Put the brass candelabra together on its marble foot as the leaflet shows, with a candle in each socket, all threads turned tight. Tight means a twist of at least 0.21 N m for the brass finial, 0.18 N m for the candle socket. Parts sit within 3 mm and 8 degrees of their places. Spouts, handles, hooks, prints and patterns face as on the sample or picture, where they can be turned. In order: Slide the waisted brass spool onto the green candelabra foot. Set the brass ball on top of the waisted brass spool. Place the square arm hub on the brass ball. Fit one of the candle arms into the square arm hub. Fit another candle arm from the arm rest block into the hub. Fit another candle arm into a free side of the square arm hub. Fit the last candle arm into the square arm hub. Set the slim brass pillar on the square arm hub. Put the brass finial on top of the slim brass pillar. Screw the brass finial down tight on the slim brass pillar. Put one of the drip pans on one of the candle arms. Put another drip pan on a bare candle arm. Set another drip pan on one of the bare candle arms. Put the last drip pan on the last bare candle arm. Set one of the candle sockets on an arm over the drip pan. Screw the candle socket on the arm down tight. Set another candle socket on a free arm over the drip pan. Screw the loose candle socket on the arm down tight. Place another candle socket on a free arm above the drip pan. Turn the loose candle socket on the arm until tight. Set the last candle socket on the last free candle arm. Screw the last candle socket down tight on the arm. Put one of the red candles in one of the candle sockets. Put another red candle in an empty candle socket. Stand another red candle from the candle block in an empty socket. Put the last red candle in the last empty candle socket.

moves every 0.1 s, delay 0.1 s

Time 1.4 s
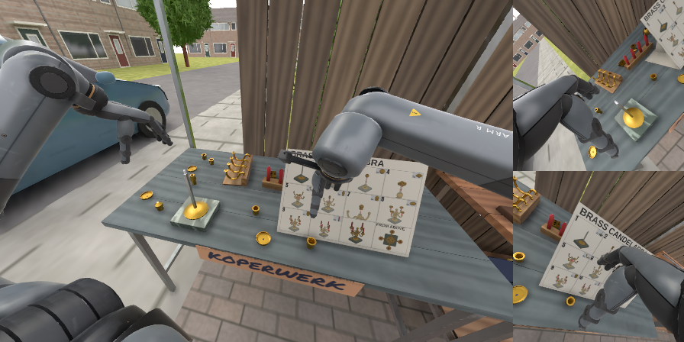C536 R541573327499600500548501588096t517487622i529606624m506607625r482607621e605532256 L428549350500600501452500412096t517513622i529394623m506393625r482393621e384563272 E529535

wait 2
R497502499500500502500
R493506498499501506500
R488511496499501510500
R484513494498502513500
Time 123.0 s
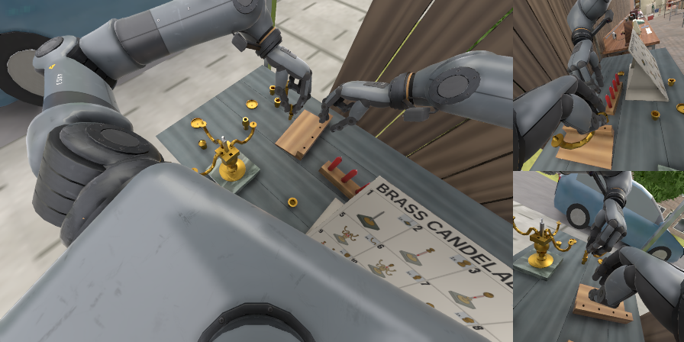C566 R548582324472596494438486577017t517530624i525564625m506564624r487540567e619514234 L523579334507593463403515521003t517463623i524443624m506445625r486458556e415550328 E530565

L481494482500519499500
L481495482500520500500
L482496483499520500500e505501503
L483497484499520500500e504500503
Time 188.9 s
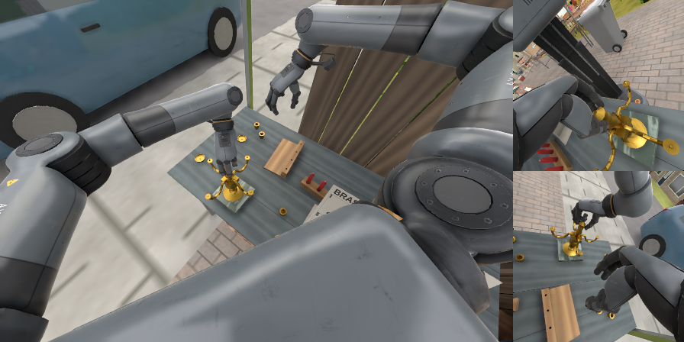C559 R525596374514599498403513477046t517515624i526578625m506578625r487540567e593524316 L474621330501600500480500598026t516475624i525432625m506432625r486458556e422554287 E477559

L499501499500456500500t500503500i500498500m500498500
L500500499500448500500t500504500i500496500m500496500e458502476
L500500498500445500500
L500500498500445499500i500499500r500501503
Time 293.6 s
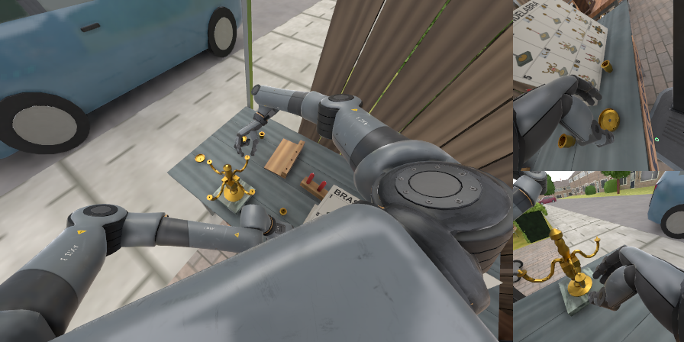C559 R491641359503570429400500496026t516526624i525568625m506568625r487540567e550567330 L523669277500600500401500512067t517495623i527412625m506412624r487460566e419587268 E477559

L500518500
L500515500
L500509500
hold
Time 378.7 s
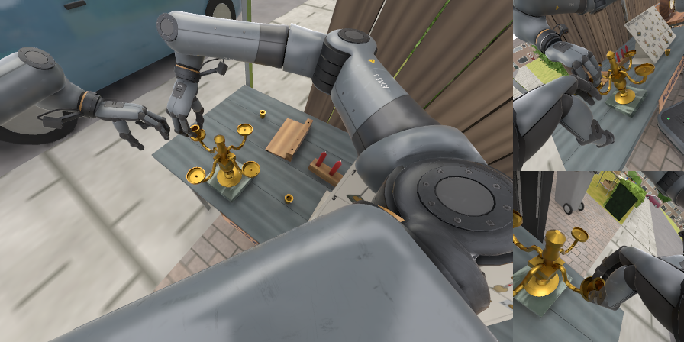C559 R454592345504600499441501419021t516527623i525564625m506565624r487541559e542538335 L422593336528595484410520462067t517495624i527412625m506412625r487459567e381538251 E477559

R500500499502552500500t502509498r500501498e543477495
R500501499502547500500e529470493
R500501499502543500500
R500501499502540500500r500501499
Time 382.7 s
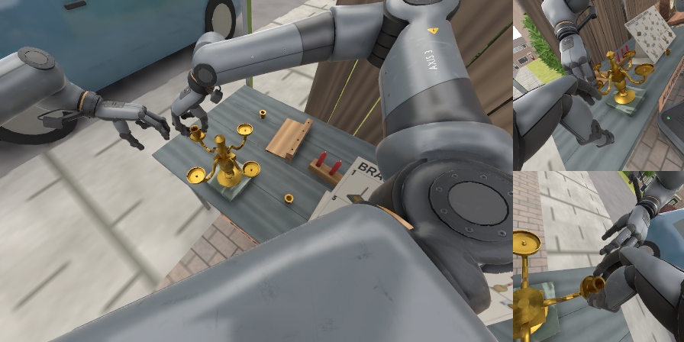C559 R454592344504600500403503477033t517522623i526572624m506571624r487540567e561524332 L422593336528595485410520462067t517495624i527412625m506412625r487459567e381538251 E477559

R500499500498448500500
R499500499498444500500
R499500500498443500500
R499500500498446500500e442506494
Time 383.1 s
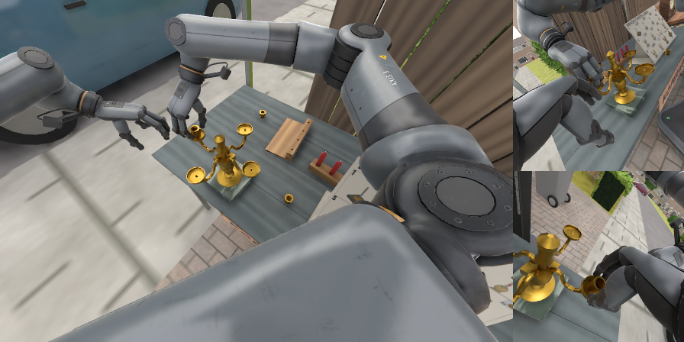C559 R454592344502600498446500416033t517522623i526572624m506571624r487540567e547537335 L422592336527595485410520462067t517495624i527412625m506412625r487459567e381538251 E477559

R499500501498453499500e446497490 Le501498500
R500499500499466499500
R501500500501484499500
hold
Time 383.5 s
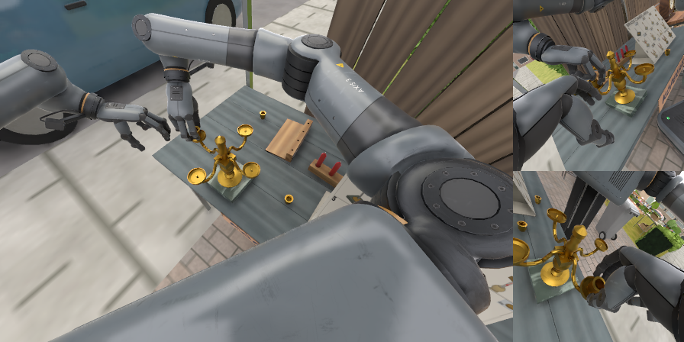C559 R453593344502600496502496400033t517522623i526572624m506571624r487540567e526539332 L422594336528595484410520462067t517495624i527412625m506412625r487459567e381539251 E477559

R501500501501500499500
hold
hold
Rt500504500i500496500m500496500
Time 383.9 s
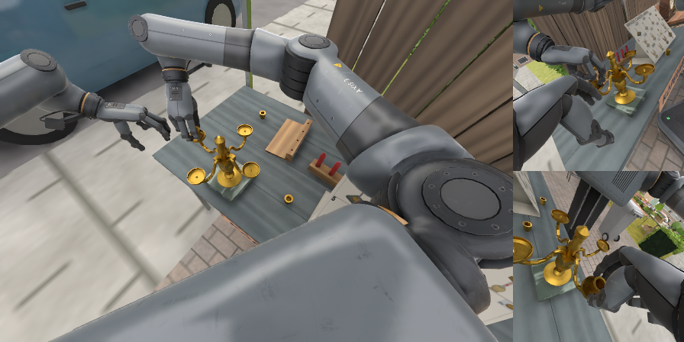C559 R453593345503600497503497400033t517522623i526572624m506571624r487540567e525539331 L422594336528595484410520462067t517495624i527412625m506412625r487459567e381539251 E477559

hold
Rt500504500i500496500m500496500
Rt500503500i500496500m500496500
Rt500503500i500496500m500496500
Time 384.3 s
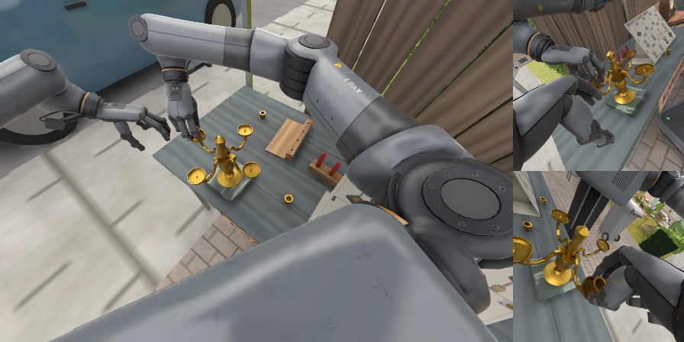C559 R453593345503600498503498400025t517526623i525568624m506567624r487540567e525539331 L422593336528595484410520462067t517495624i527412625m506412625r487459567e381539251 E477559

Rt500503500i500496500m500496500
Rt500501500i500499500m500500499
Rt500505499i500498499m500499499r500500499
Rt500509498i500497499m500497499r500500497
Rt500509498i500496499m500496499
R500500500500509500500t501509498i500494499m500495499r500500497
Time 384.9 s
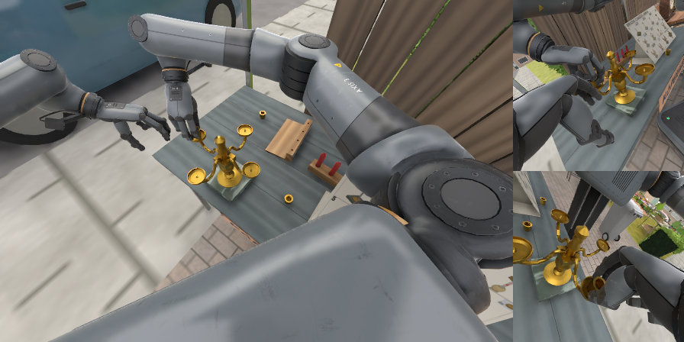C559 R453593345503600498503498400021t517528623i525566624m506565624r487540565e525539331 L422594336528595484410520462067t517495624i527412625m506412625r487459567e381539251 E477559

R501500500501524500500t501509498r500500497
R502500500502539500500r500500497e542493510
R502500500502550500500r500500497
R501500500502555500500
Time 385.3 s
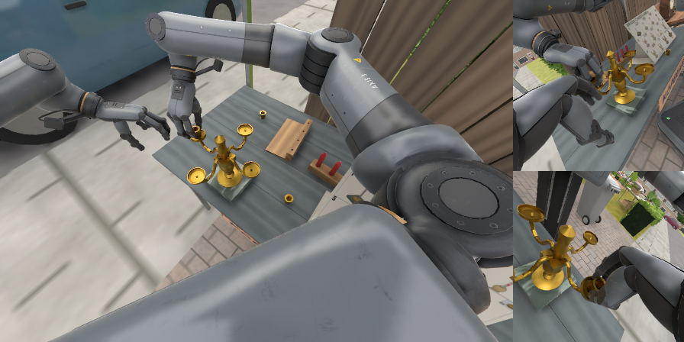C559 R454593345503600499462500407020t517528623i525565625m506565624r487540561e535537334 L422593336528595484410520462067t517495624i527412625m506412625r487459567e381538251 E477559

R501500499502556500500r500501497e552480499
R501500499502554500500
R500500499502550500500e531465491
R500500498502545500500m500495498r500501499e514450487
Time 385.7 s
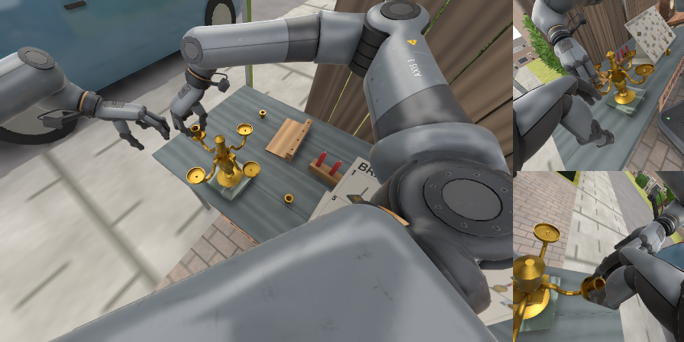C559 R454593345504600499407504463020t516528623i525565625m506565624r487541558e556529334 L422593336528595484410520462067t517495624i527412625m506412625r487459567e381538251 E477559

R500500499502539500500e502450486
R501499499502535500500
R501500499502534500500t502510498r500501499
R501501498501535500500
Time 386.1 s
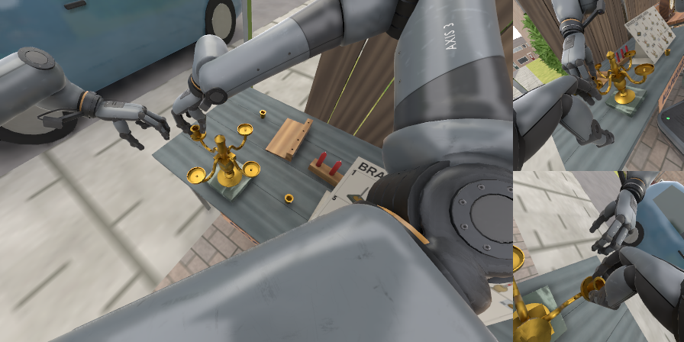C559 R454592344505600499402505519020t516528623i525565625m506565624r487542557e559512329 L422593336528595484410520462067t517495624i527412625m506412625r487459567e381538251 E477559

R500501499501537500500e494499501
R500501499502542500500
R499500499503550499500e474499503
R499500499503555499500
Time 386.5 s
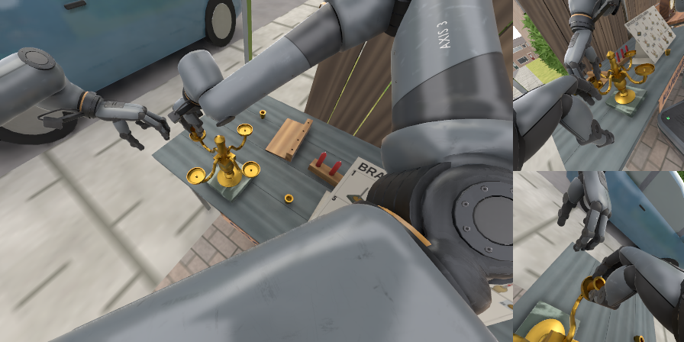C559 R454593344504600498429504570020t516529623i525565625m506565624r486543557e556510328 L422593336528595484410520462067t517495624i527412625m506412625r487459567e381539251 E477559

R499500500503557499500e452496498
R500500500503557499500
R500500500503556498500e448502493
R500500500502552498500
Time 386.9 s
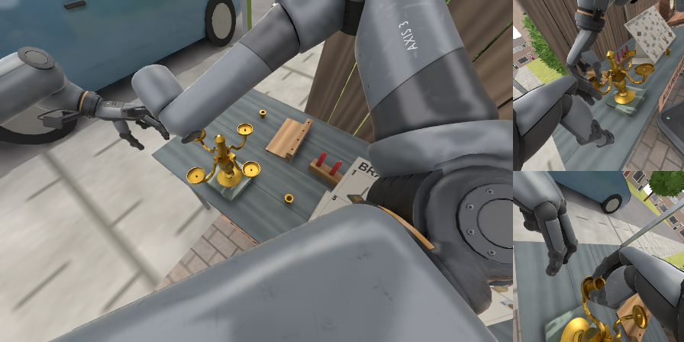C559 R453593344504600498504502600020t517529623i525565625m506565624r486543557e539510328 L422593336528595484410520462067t517495624i527412625m506412625r487459567e381538251 E477559

R500499500502546499500
R500499500502532499500t504509497
R501500499501515499500e486502496
hold
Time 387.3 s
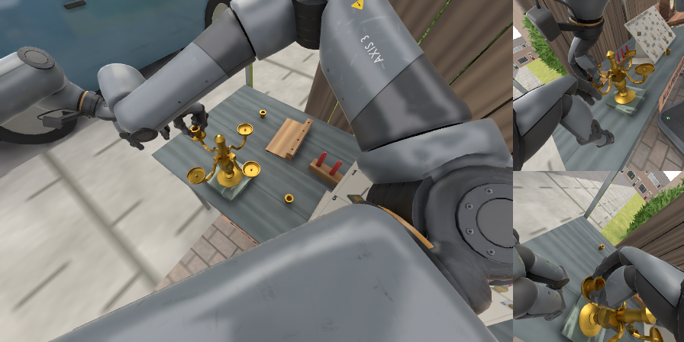C559 R453593344504600498557500582020t515528623i525565625m506565624r486543557e523513326 L422593336528595484410520462067t517495624i527412625m506412625r487459567e381538251 E477559

hold
Rt503509498
R500500499500498499500t501504499i500498499m500497499
R500500499500494499500t499500500i500501500m500501500
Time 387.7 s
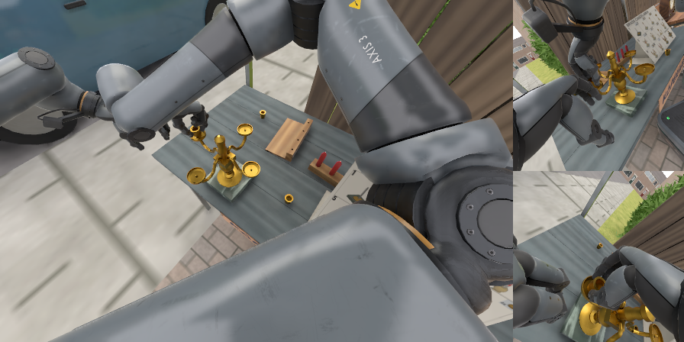C559 R453593344504600498557500582020t518529623i525565625m506565624r486543557e522513325 L422593336528595484410520462067t517495624i527412625m506412625r487459567e381538251 E477559

R501500499499484500500t500499500
R501499499499473500500t500498500i500502500m500502500
R502499499498461501500t500498500i500502500m500502500e532492506
R501500499498453501500t500497500i500503500m500503500
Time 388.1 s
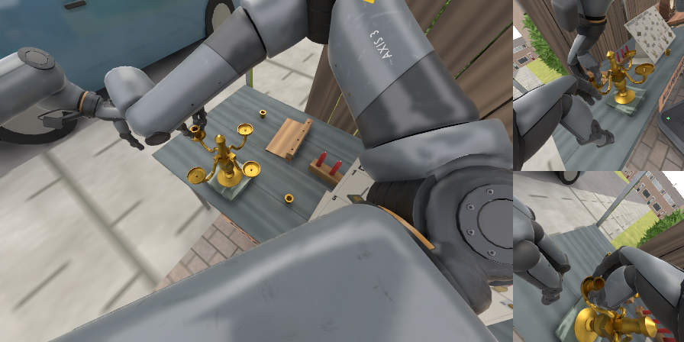C559 R453593344505600498531500595024t517526623i525567625m506567625r486543557e527511327 L422593336528595484410520462067t517495624i527412625m506412625r487459567e381538251 E477559

R501500499498449501500i500503500m500504500e545497506
R501500499498448501500t500498500i500504500r500499502
R501500500498448501500t500498500r500499505e545502502
R501500500498449501500i500501500r500498506
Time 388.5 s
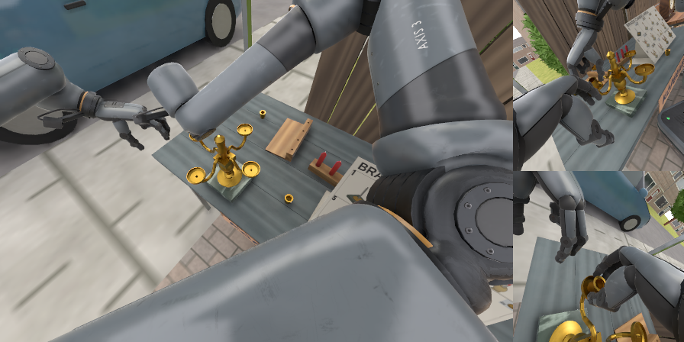C559 R453593344505600498457504590031t517524623i526571625m506571625r487542558e545510329 L422593336528595484410520462067t517495624i527412625m506412625r487459567e381539251 E477559

R501499501498454501500r500498506
R501499501499463501500t500499501r500499505e519499497
R500499501499478501500
Rr500500502
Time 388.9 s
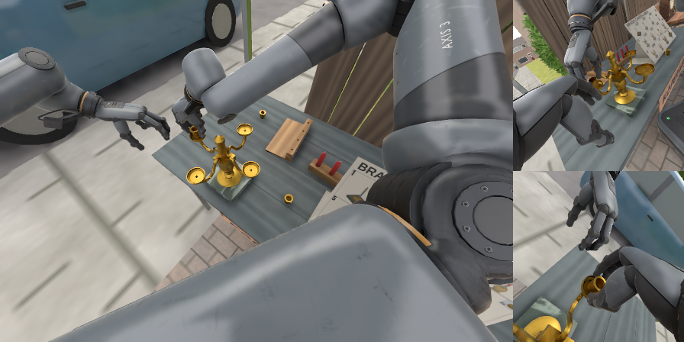C559 R454593344504600500413504549033t517522624i526572625m506571625r487540565e557511328 L422593336528595484410520462067t517495624i527412625m506412625r487459567e381539251 E477559

hold
Rr500500501
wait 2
Rt500506500i499494500m500495500
hold
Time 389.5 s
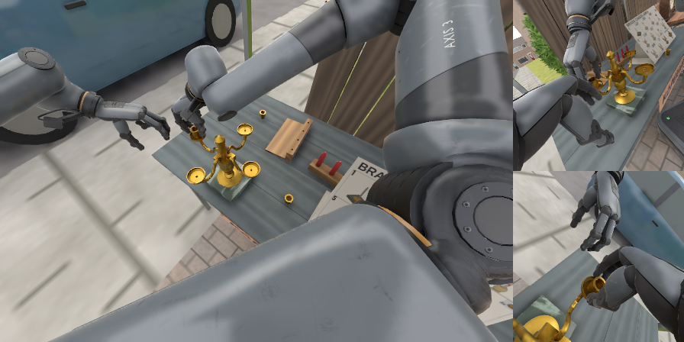C559 R454593344504600499412504547033t517522624i526572625m506571625r487540567e558510328 L422593336528595484410520462067t517495624i527412625m506412625r487459567e381539251 E477559

Rt500506500i499494500m500495500
Rt500506500i499494500m500495500
Rt500501500i500498500m500499500
Rt500505498i500497499m500498499r500500499
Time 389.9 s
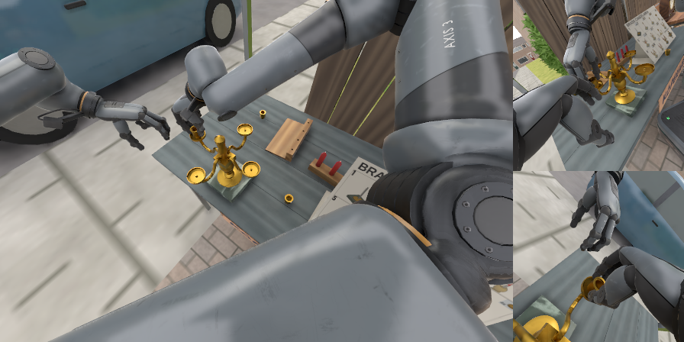C559 R454593344504600499412504547022t517528624i525566625m506566625r487540567e558510328 L422593336528595484410520462067t517495624i527412625m506412625r487459567e381539251 E477559

Rt500509497i500496498m500496498r500500497
Rt501511497i500494498m500495498
R501500500501508500500r500500497
R500500500501522500500t501511497m500495498r500500497
R499500500501536499500r500500497e482500502
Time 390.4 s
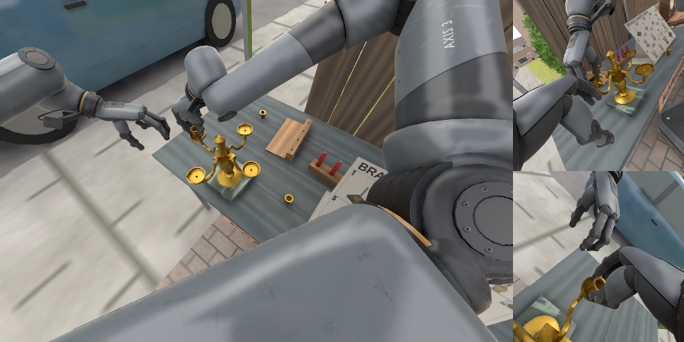C559 R454593344504600499414504551021t517529624i525565625m506566625r487540564e558510328 L422593336528595484410520462067t517495624i527412625m506412625r487459567e381539251 E477559

R499501499501545499500r500500497
R499501500502550499500e461496500
R499501500502552499500t503509498m500492498r500501497
R500501500502553499500e452499496
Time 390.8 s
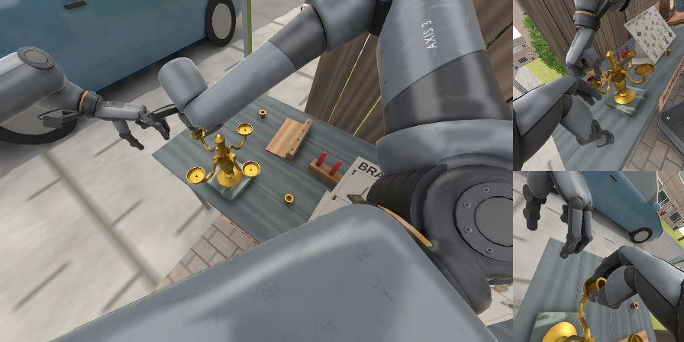C559 R453592344504600498459503591018t516531623i525562624m506569625r487540560e547510329 L422592336528595484410520462067t517495624i527412625m506412625r487459567e381538251 E477559

R501502499502553499500i500500501m500492498r500501498
R502502498502549499500t501504499i500499500m500491497r500501498
R502502497501542499500e464508492
R503501497501530499500t500504499m500490497r500501499
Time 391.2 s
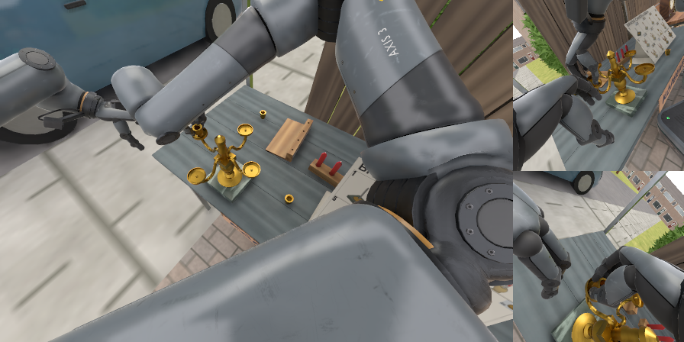C559 R453593345504600498533500594015t518534623i525561624m506570625r487542557e529512327 L422593336528595484410520462067t517495624i527412625m506412625r487459567e381539251 E477559

R503502496500515499500m500491497
Rm500489497r500501500
hold
Rt499505499
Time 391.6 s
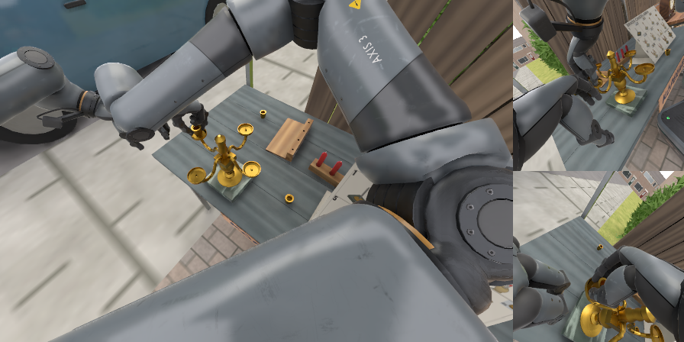C559 R453592345504600499558499582015t518533623i525560623m506569625r486543556e522513325 L422593336528595484410520462067t517495624i527412625m506412625r487459567e381538251 E477559

R503502497t499503499m500495498
Rt500501500m500501500
Rt500499500i500501500m500502500
R502502497i500502500m500502500
Rt499498500i500502500m500502500
Rt499497500i500503500m500503500
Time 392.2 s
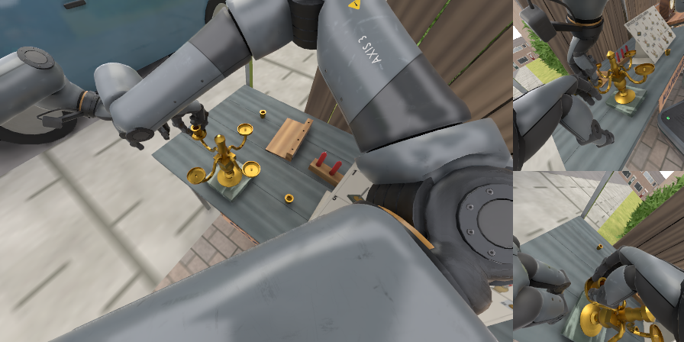C559 R453592345504600499558499582019t519531623i525562624m506571625r486543556e522513325 L422592336528595484410520462067t517495624i527412625m506412625r487459567e381538251 E477559

Rt499488500i501512500m500507499r500498504
Rt499485500i502518500m500509499r500497506
Rt499488500i502518500m500506499r500498507
Ri501508500m500501500r500499506
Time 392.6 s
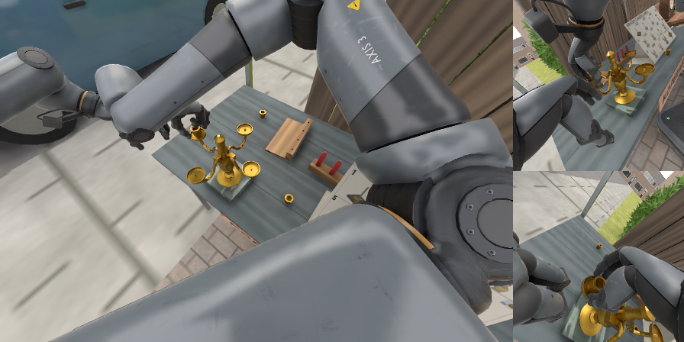C559 R453593344504600498558499582042t518519623i526576624m506579624r487540561e522513325 L422592336528595484410520462067t517495624i527412625m506412625r487459567e381538251 E477559

Ri500500501r500500504
R500500500i500496500
Ri500497500r500500501
Rr500500501
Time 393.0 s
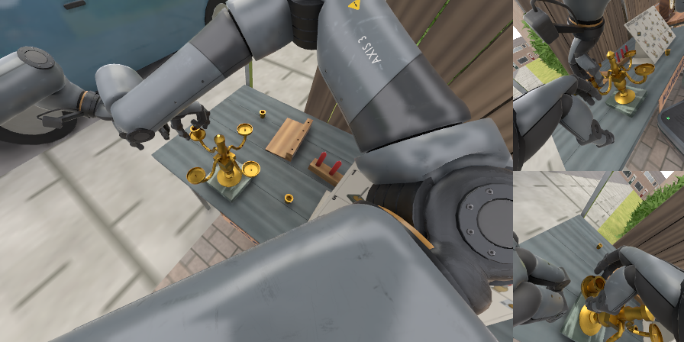C559 R453593344504600498558499582047t517515623i526579624m506578624r487540566e522513325 L422592336528595484410520462067t517495624i527412625m506412625r487459567e381538251 E477559

hold
hold
R500500500499486500500
R500500500499470500500
R502500500499459501500e534491507
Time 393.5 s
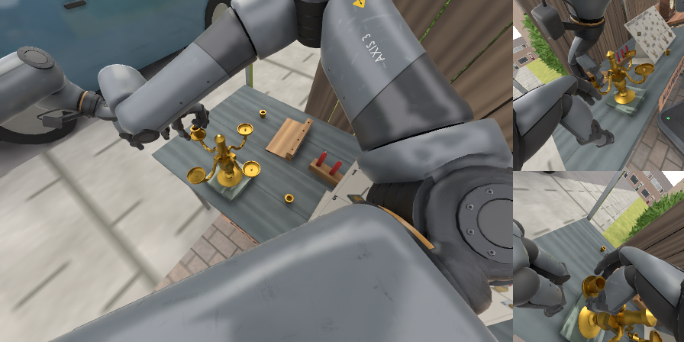C559 R453593344504600498545500589047t517515623i526578624m506578624r487540567e524512326 L422592336528595484410520462067t517495624i527412625m506412625r487459567e381538251 E477559

R502499500498454502500
R502499499497451501500
R502500499497450501500e547500504
R501500500498449501500
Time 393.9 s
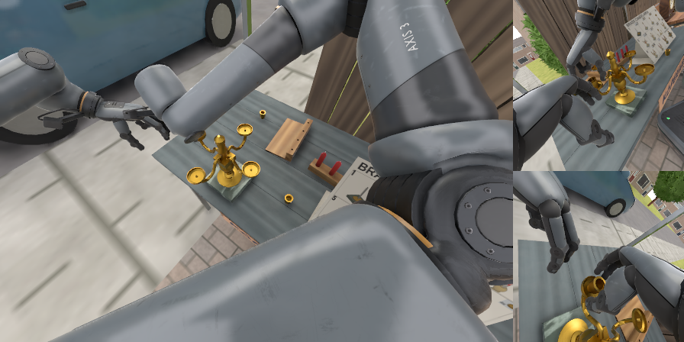C559 R453593344504600498479503598047t517515623i526578624m506578624r487540567e540510329 L422593336528595484410520462067t517495624i527412625m506412625r487459567e381539251 E477559

R501500500498449502500e540503499
R502500501498451502500
R501500501498453501500
R501500501498458501500
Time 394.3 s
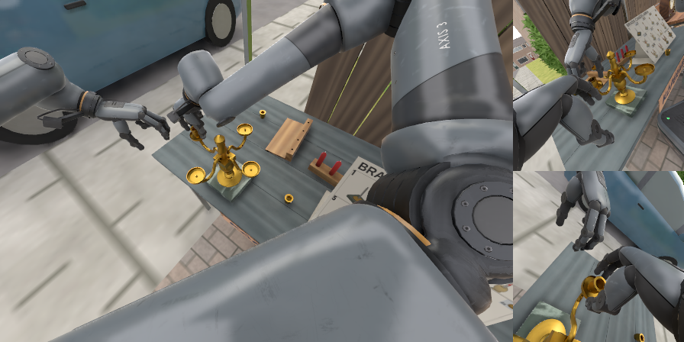C559 R454593344504600498419504558047t517515623i526578624m506578624r487540567e556511329 L422593336528595484410520462067t517495624i527412625m506412625r487459567e381538251 E477559

R500499502498464501500
R499499501499477501500e498496499
hold
hold
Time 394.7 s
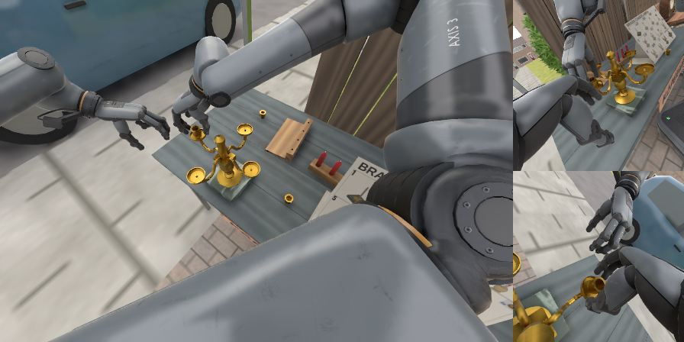C559 R454593344503600498402504518047t517515623i526578624m506578624r487540567e559510328 L422593336528595484410520462067t517495624i527412625m506412625r487459567e381539251 E477559

R501500500500500500500
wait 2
Rt500501500i500499500m500498500
Rt500505500i500496500m500495500
hold
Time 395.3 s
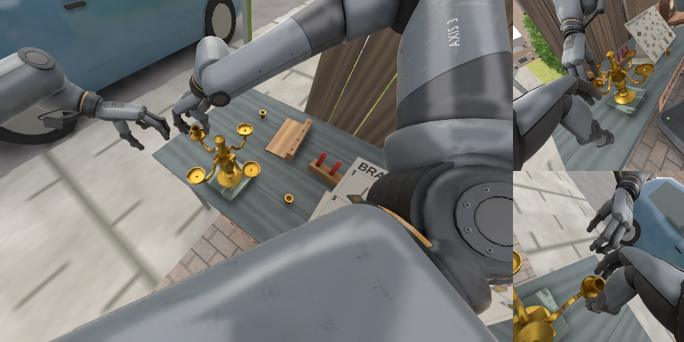C559 R454593345503600498402504517047t517515623i526578624m506578624r487540567e559510328 L422593336528595484410520462067t517495624i527412625m506412625r487459567e381539251 E477559

Ri500496500m500495500
Rt500503500i500496500m500495500
Rt500503500m500495500
Rt500503500i500497500m500495500
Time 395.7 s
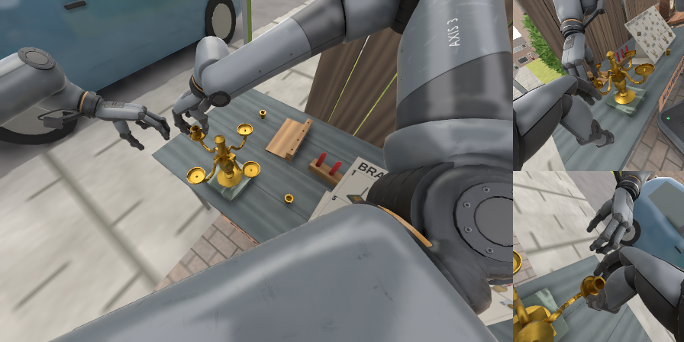C559 R454593345503600498402504518036t517520623i526573624m506572624r487540567e559510328 L422593336528595484410520462067t517495624i527412625m506412625r487459567e381539251 E477559

Rt500503500i500497500m500495500
Rt500503500i500497500m500495500
Rt500503500i500497500m500495500
Rt500504501i500497501m500501500
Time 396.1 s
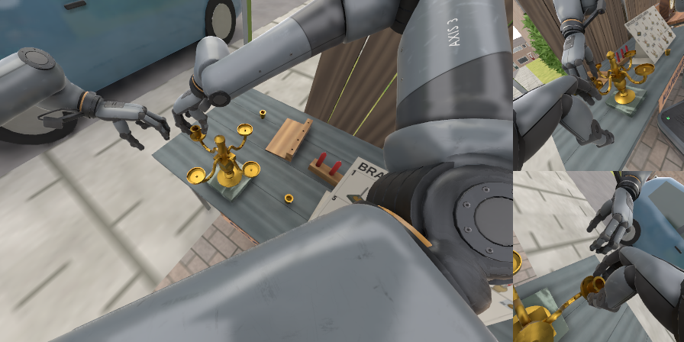C559 R454593345503600498402504518028t517523623i526569624m506566625r487540567e559510328 L422593336528595484410520462067t517495624i527412625m506412625r487459567e381539251 E477559

Rt500504500i500497500
Rt500504500i500496500
Rt500505500i500499500
Rt500502500i500499500m500498500
Rt501512496i499494498m500493497r500500498
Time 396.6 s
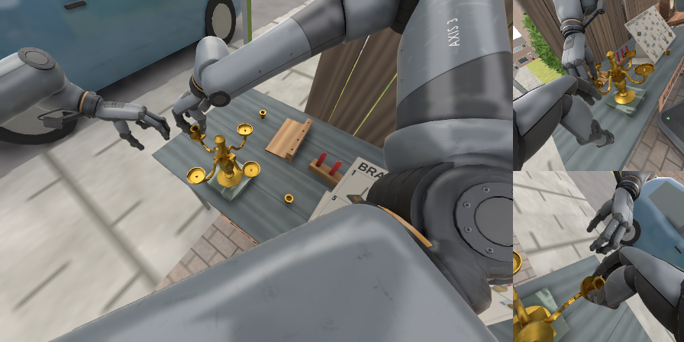C559 R454593345503600498402504518022t517528624i525567625m506567625r487540567e558510328 L422593336528595484410520462067t517495624i527412625m506412625r487459567e381539251 E477559

Rt502522492i499488496m500488495r500500497
hold
Rt502521493i499489497r500500497
Ri499489497m500490497r500500497
Rr500500497
Rr500500497
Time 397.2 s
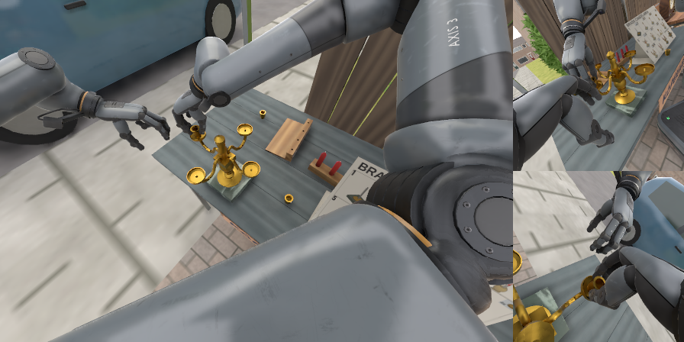C559 R454593345503600498402504518019t517530623i525566624m506565624r487540562e559510328 L422593336528595484410520462067t517495624i527412625m506412625r487459567e381538251 E477559

hold
R500500500500501500500r500501497
R500500500500508500500
R500500499501518500500
